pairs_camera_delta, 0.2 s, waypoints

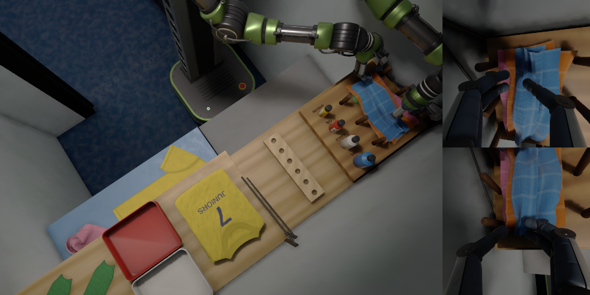R 522 -261 1030, 48 46 75, -79 59 15, 26, tips 0 -22 145, 12 21 146, -12 21 146. L 617 -117 997, 25 26 93, -88 46 11, 21, tips 0 19 144, 12 -19 146, -12 -19 145. Base. Camera 1376, 0 -19 -98

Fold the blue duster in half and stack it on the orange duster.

R: position x=+2 y=+2 z=+12 rotation rx=+0.0 ry=+0.0 rz=-0.5 grip=+2 thumb thumb_x=+0 thumb_y=+0 thumb_z=+0 index index_x=+0 index_y=+1 index_z=+0 middle middle_x=+0 middle_y=+1 middle_z=+0 | L: position x=+0 y=+4 z=+11 grip=+5 thumb thumb_x=+0 thumb_y=+3 thumb_z=+2 index index_x=+0 index_y=-2 index_z=+1 middle middle_x=+0 middle_y=-4 middle_z=+1 | base forward=+0 left=+0 turn_left=+0.0
